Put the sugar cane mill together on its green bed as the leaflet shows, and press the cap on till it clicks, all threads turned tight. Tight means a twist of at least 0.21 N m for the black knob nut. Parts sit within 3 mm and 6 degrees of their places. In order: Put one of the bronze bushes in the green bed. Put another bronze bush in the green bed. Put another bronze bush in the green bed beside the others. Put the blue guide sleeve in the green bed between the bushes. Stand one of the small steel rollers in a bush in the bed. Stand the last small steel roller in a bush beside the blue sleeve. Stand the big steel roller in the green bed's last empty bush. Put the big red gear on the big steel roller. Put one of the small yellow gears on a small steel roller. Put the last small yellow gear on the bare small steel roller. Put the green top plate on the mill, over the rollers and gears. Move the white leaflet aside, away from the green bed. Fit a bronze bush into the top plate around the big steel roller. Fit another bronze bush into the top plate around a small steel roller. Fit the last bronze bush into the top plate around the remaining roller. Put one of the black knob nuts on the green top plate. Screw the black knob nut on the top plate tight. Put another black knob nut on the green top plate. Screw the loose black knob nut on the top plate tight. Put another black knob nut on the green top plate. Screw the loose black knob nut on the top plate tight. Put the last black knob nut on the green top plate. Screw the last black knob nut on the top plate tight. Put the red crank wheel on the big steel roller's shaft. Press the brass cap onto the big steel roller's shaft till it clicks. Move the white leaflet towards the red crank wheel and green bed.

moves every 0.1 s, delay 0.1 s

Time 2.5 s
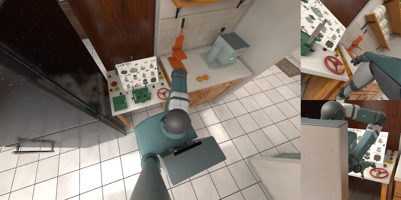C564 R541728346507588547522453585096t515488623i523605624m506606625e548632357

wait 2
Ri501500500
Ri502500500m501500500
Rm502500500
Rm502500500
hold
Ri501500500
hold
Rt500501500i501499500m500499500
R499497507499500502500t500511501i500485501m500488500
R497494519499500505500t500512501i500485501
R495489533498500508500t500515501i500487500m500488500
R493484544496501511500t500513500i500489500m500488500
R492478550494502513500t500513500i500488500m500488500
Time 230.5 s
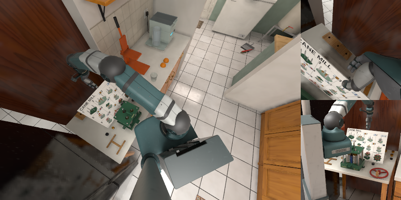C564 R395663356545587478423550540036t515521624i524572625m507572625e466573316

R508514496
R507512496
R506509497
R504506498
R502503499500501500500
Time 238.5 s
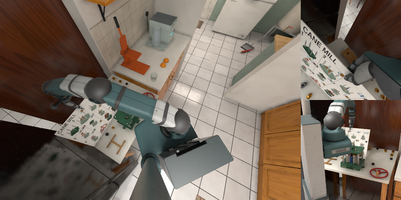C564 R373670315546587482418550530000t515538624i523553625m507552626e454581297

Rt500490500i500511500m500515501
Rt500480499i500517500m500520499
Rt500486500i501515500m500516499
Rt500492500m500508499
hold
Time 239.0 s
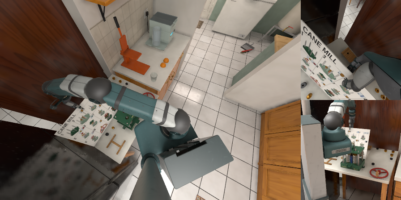C564 R373670315546587482419550530035t515521624i523570625m507572625e454581297

hold
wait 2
R499498500
R497494501
R494488502
R492484504
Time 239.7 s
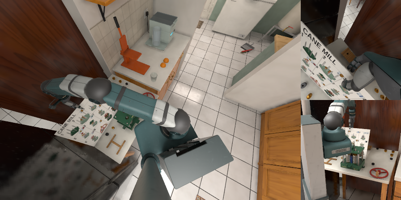C564 R372668316546587482419550530036t515521624i524572625m507572625e454582297

R491482504
R491483503
R493487502
R495490502
R497493502
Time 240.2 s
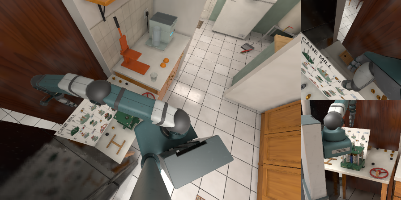C564 R368660317546587482419550530036t515521624i524572625m507572625e453586298

hold
hold
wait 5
Rt500499500i500502500m500499500
Rt500493501i499510502m499491496
Rt500481502i496521502m498479480
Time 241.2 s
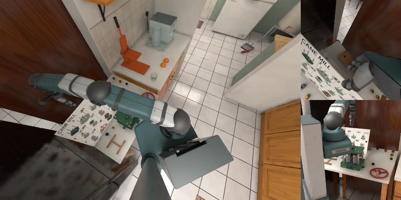C564 R367659318546587482419550530038t515519624i524575626m507570624e453587298

Rt500475500i495528499m499473461
Rt500475498i494520498m501481456
Rt500483497i495513496
Rm501498489
Rm500500496
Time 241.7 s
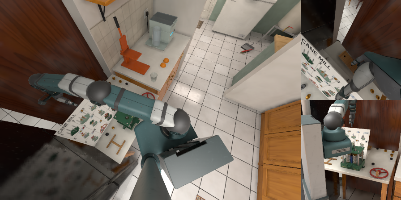C564 R367659318546587482419550530068t515490624i516602625m506543577e453587298

hold
R500501507500502501500t500511501i499489500
R499504518500506502500
R498507533501510505500t500515501i500490500
R498510547501514508500t500512500i500491499
R500514554502516509500t500512500i500488500
